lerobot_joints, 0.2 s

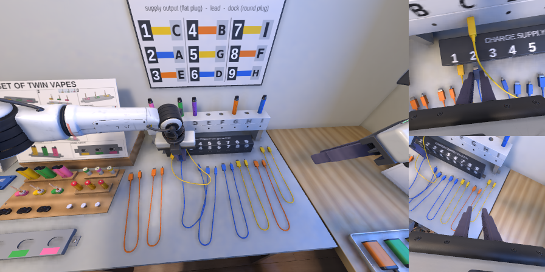R joints 135 97 -107 138 97 -87 24, 359 -326 221, 44 16 -88, 34 -94 0, 26. L joints 93 22 -105 92 -103 72 -105, 528 71 36, 25 0 -97, 1 -100 0, 16. Torso joints 323. Base. Head -4 42. Camera 153 -5 498, 74 -5 -67, -6 -100 0
{"right_j1.pos": 135.2, "right_j2.pos": 97.4, "right_j3.pos": -106.5, "right_j4.pos": 138.4, "right_j5.pos": 96.8, "right_j6.pos": -86.8, "right_j7.pos": 23.5, "right_grip.pos": 21, "left_j1.pos": 92.7, "left_j2.pos": 21.6, "left_j3.pos": -104.6, "left_j4.pos": 92.4, "left_j5.pos": -102.7, "left_j6.pos": 72.1, "left_j7.pos": -104.9, "left_grip.pos": 12, "t1.pos": 323.1, "forward.pos": 0.0, "left.pos": 0.0, "turn_left.pos": 0.0, "pan.pos": -3.5, "tilt.pos": 42.3}

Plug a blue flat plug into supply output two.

{"right_j1.pos": 135.2, "right_j2.pos": 97.4, "right_j3.pos": -106.5, "right_j4.pos": 138.4, "right_j5.pos": 96.8, "right_j6.pos": -86.8, "right_j7.pos": 23.5, "right_grip.pos": 21, "left_j1.pos": 92.7, "left_j2.pos": 21.6, "left_j3.pos": -104.6, "left_j4.pos": 92.4, "left_j5.pos": -102.8, "left_j6.pos": 72.0, "left_j7.pos": -104.9, "left_grip.pos": 0, "t1.pos": 323.1, "forward.pos": 0.0, "left.pos": 0.0, "turn_left.pos": 0.0, "pan.pos": -3.5, "tilt.pos": 42.4}
